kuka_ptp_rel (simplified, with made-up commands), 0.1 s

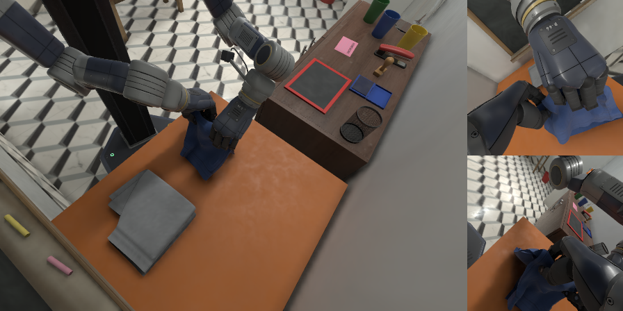R joints -63 26 38 92 20 -98 -76, 358 110 119, 11 4 -99, -27 96 1, 4, tips 16 41 123, 19 61 126, 4 59 125, -13 56 121, -28 54 110. L joints 50 37 -63 90 67 -87 -51, 444 134 119, -8 -4 -100, -26 96 -2, 1, tips 19 -46 121, 20 -64 126, 4 -59 126, -13 -54 121, -27 -56 110. Torso joints 592. Camera 685 -80 625, -31 36 -88, 60 79 12

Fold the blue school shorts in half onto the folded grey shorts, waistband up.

R: PTP_REL {A1 -0.30, A2 1.12, A3 0.88, A4 0.58, A5 -0.81, A6 -1.50, A7 -0.19}
R: GRIP(0.0)
L: PTP_REL {A1 -0.63, A2 0.90, A3 0.56, A4 0.48, A5 0.58, A6 -0.51, A7 1.14}
L: GRIP(0.0)
L: SET_middle({middle_x 0.2, middle_y 1.0, middle_z -0.2})
L: SET_little({little_x -0.1, little_y 1.4, little_z 0.0})
